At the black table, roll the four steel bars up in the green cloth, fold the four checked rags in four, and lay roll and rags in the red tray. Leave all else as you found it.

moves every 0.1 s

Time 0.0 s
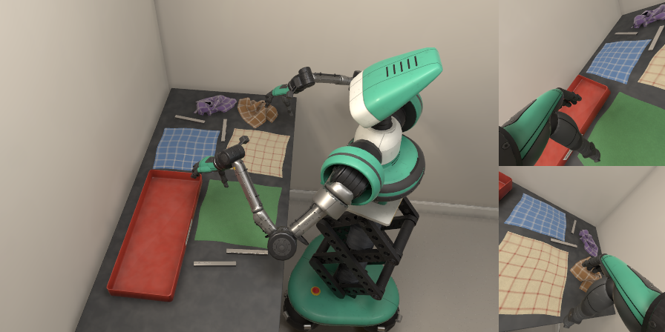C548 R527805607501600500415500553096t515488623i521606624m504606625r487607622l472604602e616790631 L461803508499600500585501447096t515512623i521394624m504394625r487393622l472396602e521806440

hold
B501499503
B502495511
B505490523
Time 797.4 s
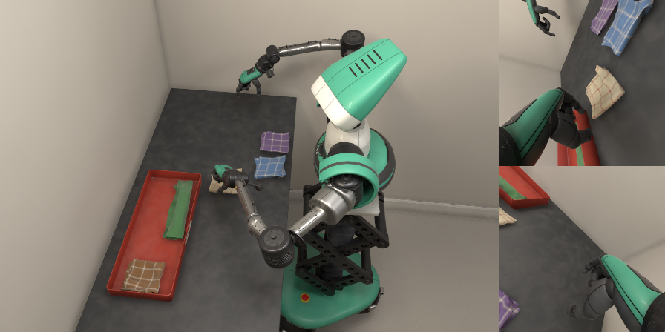C548 R494807635500600500400500495047t515504624i515589625m506543574r490540566l479539559e601750642 L466829521453588507496506400019t515477624i515429625m506456574r490460566l478460559e514773416

L508521518501506503500
L506521513501504502500
L504516509501503501500
L503511506501502501500
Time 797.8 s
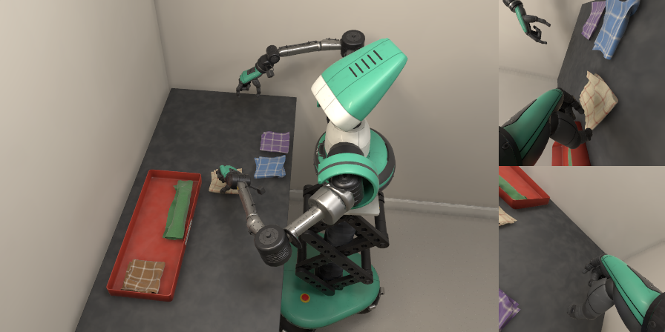C548 R494807635500600500400500495047t515504624i515589625m506543574r490540566l479539559e601750642 L469836527452587511489506401019t515477624i515429625m506456574r490460566l478460559e512778420

L502507504
L501504502
hold
hold
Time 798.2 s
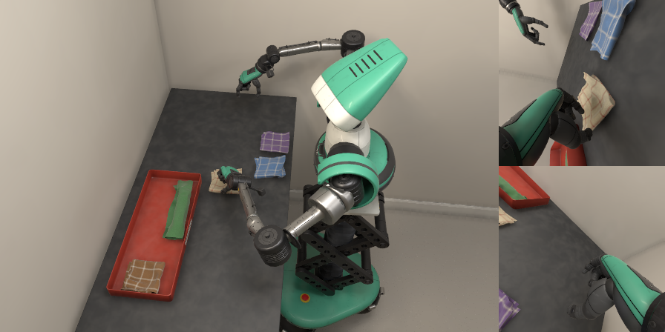C548 R494807635500600500400500495047t515504624i515589625m506543574r490540566l479539559e601750642 L469838529451586512488507401019t515477624i515429625m506456574r490460566l478460559e512779421

hold
L501502500
L502506500500501500500
L503510499
L503513499
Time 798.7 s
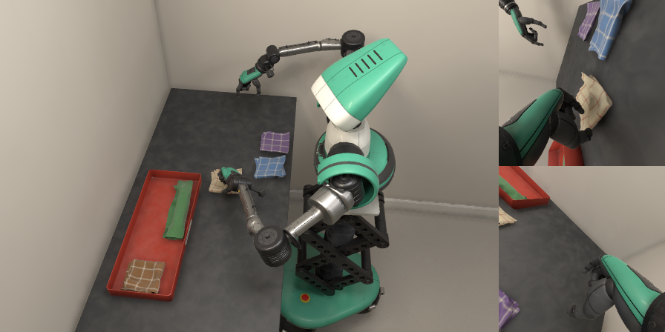C548 R494807635500600500400500495047t515504624i515589625m506543574r490540566l479539559e601750642 L470841529451586512488507401019t515477624i515429625m506456574r490460566l478460559e512780421

L502513499
L502511500
L501508500
L500506500
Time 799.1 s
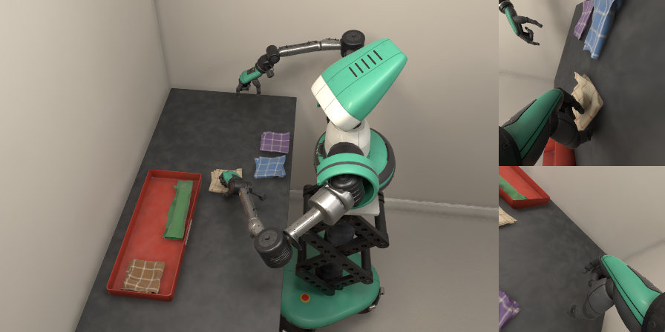C548 R494807635500600500400500495047t515504624i515589625m506543574r490540566l479539559e601750642 L470845528451586512487507401019t515477624i515429625m506456574r490460566l478460559e513783421

L500503500
hold
hold
Lt501498500i500502500
R500500500 Lt501496500i500504500m500500499r500500499
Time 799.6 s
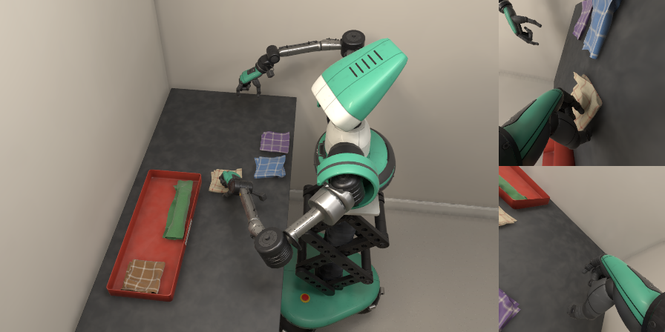C548 R494807635500600500400500495047t515504624i515589625m506543574r490540566l479539559e601750642 L471845529451586512487507401019t514477624i515430625m506456574r490460566l478460559e513783421

Lt502489498i501510498m500500497r500500497l501500498
Lt503483496i502515496m500500497
Lt501500501i499499501m500500501r500500501l500501501
Lt500504501i499497501
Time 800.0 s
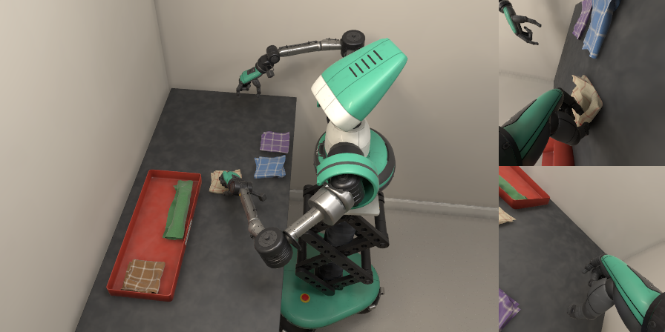C548 R494807635500600500400500495047t515504624i515589625m506543574r490540566l479539559e601750642 L470846529451586512487507401002t515465622i516440624m506456572r490460564l479461558e513783421

Lt500500501i500502500m500500499r500499499l500500499
Lt501495499i501507498m500500497r500500497
Lt501493498i501508498m500500497r500500497l501499497
Lt502491498i501509498m500500497r500500497l501499498
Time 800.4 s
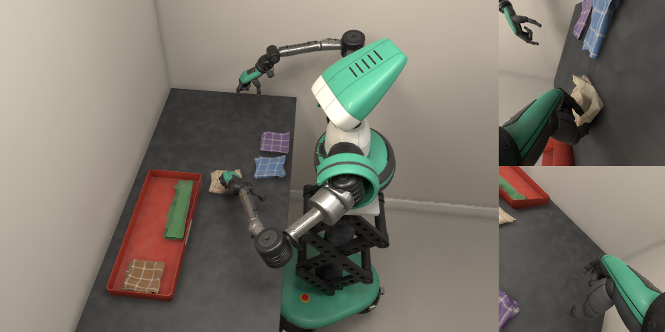C548 R494807635500600500400500495047t515504624i515589625m506543574r490540566l479539559e601750642 L470846529451586512487507401000t515464622i516442623m506456570r490460563l479461557e513783421

Lt501492498i501508498m500500497r500500497l501499498
Lt501491497i501509497m500500497r500500497l500500498
Lt501490497i502509497m500500497r500500497l500500498
Lt501494498i501506498m500500497l500500498
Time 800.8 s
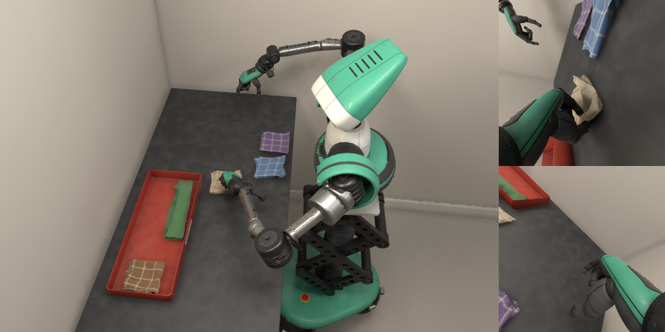C548 R494807635500600500400500495047t515504624i515589625m506543574r490540566l479539559e601750642 L470846528451586512487507401000t516462622i516445623m506456567r490460559l479460554e513783421

Lt500496499i500504499m500500497r500499498l500499498
Lt500499500i500502500m500499498r500499498
Lt500500501i500500501r500499499
Lt500501501i500499501m500500501r500499500l500500501
Lt500499500i500500501m500501503r500499502l500501502
Lt501494498i501505498m500501503
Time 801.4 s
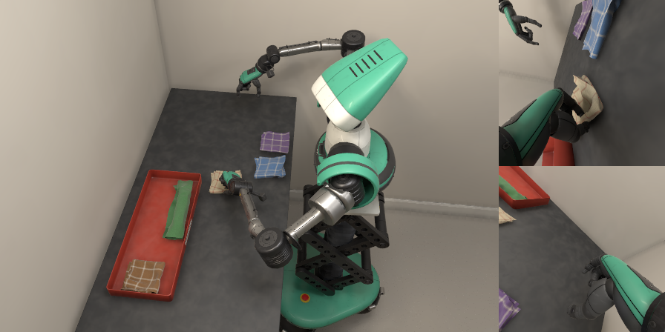C548 R494807635500600500400500495047t515504624i515589625m506543574r490540566l479539559e601750642 L471846529451586512487507401000t515463623i516445625m507456565r490458558l478459553e513783421

Lt501489497i502510496m500500501r499500500
Lt501488497i502511496m500499498r499499498l500499499
Ll501499498
Lt501489496m500499498r500499498
Lt501488496i502512496m500500498l500499498
